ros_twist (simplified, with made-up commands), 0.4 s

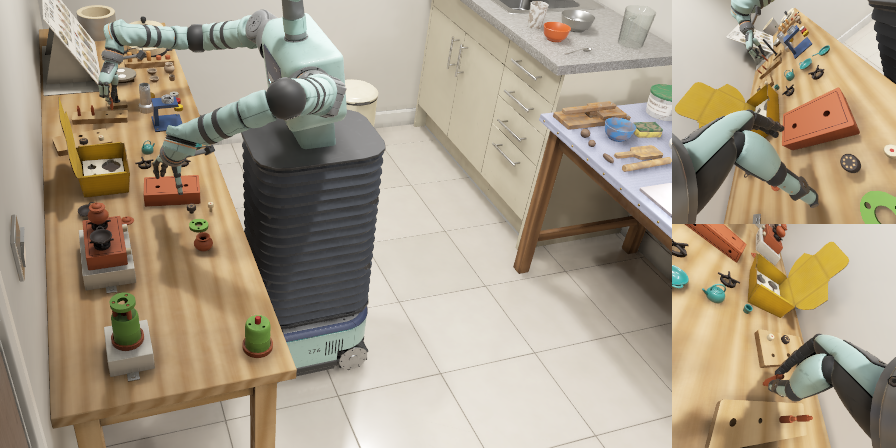R 554 -277 91, 0 0 -100, 62 79 0, 1, tips 12 29 105, 14 48 105, 5 37 59. L 450 251 105, -1 0 -100, -37 93 0, 81, tips 13 10 103, 18 -89 104, 3 -90 105. Base. Camera 628 1870 1164, -30 -75 -59, -94 33 7

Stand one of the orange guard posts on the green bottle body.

right_twist: {linear: {x: -0.076, y: 0.204, z: 0.049}, angular: {x: -0.01, y: -0.01, z: 0.02}}
right_gripper: {position: 0.000}
right_thumb: {thumb_x: 0.000, thumb_y: 0.000, thumb_z: 0.000}
right_index: {index_x: 0.000, index_y: 0.000, index_z: 0.000}
right_middle: {middle_x: 0.000, middle_y: 0.000, middle_z: 0.000}
left_twist: {linear: {x: 0.000, y: 0.001, z: 0.000}, angular: {x: 0.00, y: 0.00, z: 0.00}}
left_gripper: {position: 0.081}
left_thumb: {thumb_x: 0.000, thumb_y: 0.000, thumb_z: 0.000}
left_index: {index_x: 0.000, index_y: 0.000, index_z: 0.000}
left_middle: {middle_x: 0.000, middle_y: 0.000, middle_z: 0.000}
cmd_vel: {linear: {x: 0.000, y: 0.000}, angular: {z: 0.000}}
